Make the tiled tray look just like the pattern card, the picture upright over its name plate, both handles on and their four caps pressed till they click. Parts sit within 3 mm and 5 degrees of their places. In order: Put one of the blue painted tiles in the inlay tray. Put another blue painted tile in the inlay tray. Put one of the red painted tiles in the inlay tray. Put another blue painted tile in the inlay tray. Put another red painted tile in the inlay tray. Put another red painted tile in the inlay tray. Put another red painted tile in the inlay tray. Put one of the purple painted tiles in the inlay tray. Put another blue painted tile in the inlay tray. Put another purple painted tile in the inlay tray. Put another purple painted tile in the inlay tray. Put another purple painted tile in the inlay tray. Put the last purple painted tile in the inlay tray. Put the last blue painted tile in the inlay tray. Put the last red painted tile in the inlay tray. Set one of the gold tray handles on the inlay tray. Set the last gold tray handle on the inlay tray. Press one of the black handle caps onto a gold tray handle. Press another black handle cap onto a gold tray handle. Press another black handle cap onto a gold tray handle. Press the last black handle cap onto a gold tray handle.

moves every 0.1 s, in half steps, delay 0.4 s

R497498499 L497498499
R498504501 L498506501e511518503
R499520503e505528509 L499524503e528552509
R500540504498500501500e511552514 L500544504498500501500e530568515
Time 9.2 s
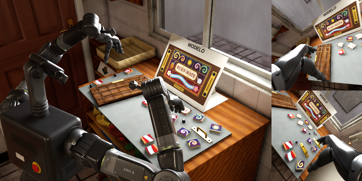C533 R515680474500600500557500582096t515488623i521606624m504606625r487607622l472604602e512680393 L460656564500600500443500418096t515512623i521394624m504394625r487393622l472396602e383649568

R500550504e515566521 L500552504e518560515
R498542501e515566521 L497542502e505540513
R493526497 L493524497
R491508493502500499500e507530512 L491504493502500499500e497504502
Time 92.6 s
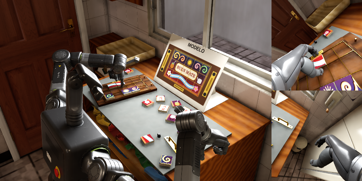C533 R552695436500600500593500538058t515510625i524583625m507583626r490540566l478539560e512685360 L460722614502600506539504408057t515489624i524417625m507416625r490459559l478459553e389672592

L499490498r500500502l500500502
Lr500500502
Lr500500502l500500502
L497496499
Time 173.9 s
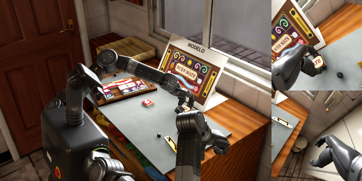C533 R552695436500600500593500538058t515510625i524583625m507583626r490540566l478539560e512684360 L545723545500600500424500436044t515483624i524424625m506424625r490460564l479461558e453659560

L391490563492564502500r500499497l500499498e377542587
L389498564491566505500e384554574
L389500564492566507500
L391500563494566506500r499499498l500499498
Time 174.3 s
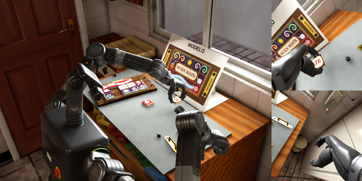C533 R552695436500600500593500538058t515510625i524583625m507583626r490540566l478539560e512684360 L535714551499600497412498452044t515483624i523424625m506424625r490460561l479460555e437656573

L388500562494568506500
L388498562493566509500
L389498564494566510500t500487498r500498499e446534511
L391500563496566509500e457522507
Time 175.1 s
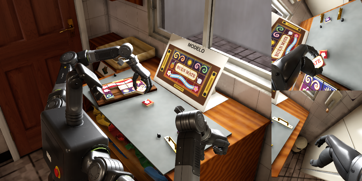C533 R552695436500600500593500538058t515510625i524583625m507583626r490540566l478539560e512685360 L488712578487599495411491545044t515483624i523424625m506424625r490458556l478459551e398676593

L419512544501550509500e487510498
L443520529501534506500
L466522518501520506500
L485516506
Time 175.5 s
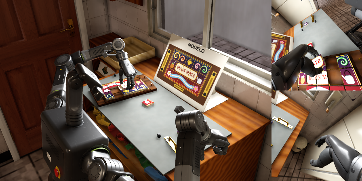C533 R552695436500600500593500538058t515510625i524583625m507583626r490540566l478539560e512685360 L466713590482598501441488580044t515483624i523424625m506424625r490457556l478459551e391680594

hold
hold
hold
L498504497
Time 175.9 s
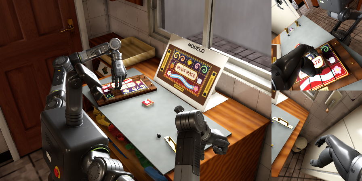C533 R552695436500600500593500538058t515510625i524583625m507583626r490540566l478539560e512685360 L454717597479598507464486592044t515483624i523424625m506424625r490457556l478459551e388682594

L498512497
L499516498
L499514498
hold
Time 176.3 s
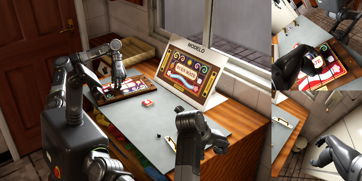C533 R552695436500600500593500538058t515510625i524583625m507583626r490540566l478539560e512685360 L453717597478597507465485592044t515483624i523424625m506424625r490457556l478459551e388682594

L501500497500502500500
L501498497
L501498495500500500500
hold
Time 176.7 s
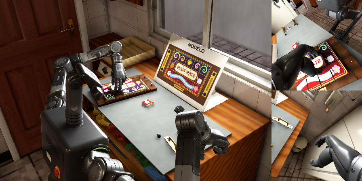C533 R552695436500600500593500538058t515510625i524583625m507583626r490540566l478539560e512685360 L453720597478597507465485592044t515483624i523424625m506424625r490457556l478459551e388683594

hold
L499498498
hold
hold
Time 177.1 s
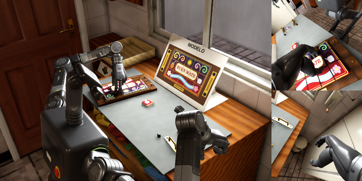C533 R552695436500600500593500538058t515510625i524583625m507583626r490540566l478539560e512685360 L454721597478597507465485593044t515483624i523425625m506425625r490457556l478459551e388683594

Lt500493499i500503500m500503499
L499500498t501500500i500501500m500501500
Lt500501500i500499500m500499500
Lt500501500i500498500m500498500
Lt499501500i500497500m500497500
Lt500502500i500497500m500497500
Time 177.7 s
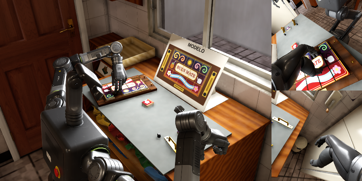C533 R552695436500600500593500538058t515510625i524583625m507583626r490540566l478539560e512685360 L454721597478597507465485593044t515484624i523424625m506425625r490457556l478459551e388683594

Lt500505500i500495500m500494500r500501502l501502502
Lt500504500i500495500r500502506l501502505
Lr500502504l501502505
Lr500503504l500501503
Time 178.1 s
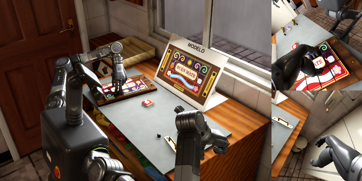C533 R552695436500600500593500538058t515510625i524583625m507583626r490540566l478539560e512685360 L454721597478597507465485593049t515486624i523422625m506422625r490457556l478459551e388684594

Lr500501505l500500502
L497496499l500500502
L497492499
L499490498r500500502l500500502
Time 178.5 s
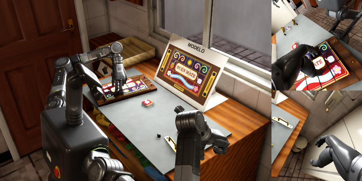C533 R552695436500600500593500538058t515510625i524583625m507583626r490540566l478539560e512685360 L454721597478597507465485593058t515490624i523417625m506417625r490459560l479461555e388684594

L499492498r500500501
hold
Ll501500501
hold
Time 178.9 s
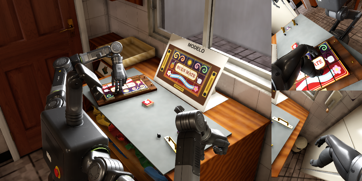C533 R552695436500600500593500538058t515510625i524583625m507583626r490540566l478539560e512685360 L454721597478597507465485593058t515490624i523417625m506417625r490460565l478461558e388683594

hold
L507484489500494500500t500497500i500502500m500501500
L521472473499484498500t500492500i500504500m500504499r500500499l500500499
L545470450500468496500t500497500i500501500m500501500r500499500l500499500e504484500
L563480430500456496500t500501500r500500501l500500501e505484497
L579488413499446494500r500500501l500500501e509488499
L587492404499440491500e515488498
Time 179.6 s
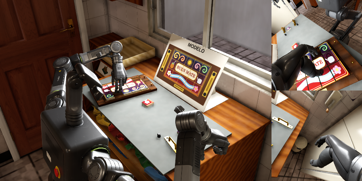C533 R552695436500600500593500538058t515510625i524583625m507583626r490540566l478539560e512685360 L454719596478597507464485592058t515490624i523417625m506417625r490460566l479461560e388683594

L589496400501438490500e521480497
L590496397502438492500
L590498397502436492500
L592498396504434491500
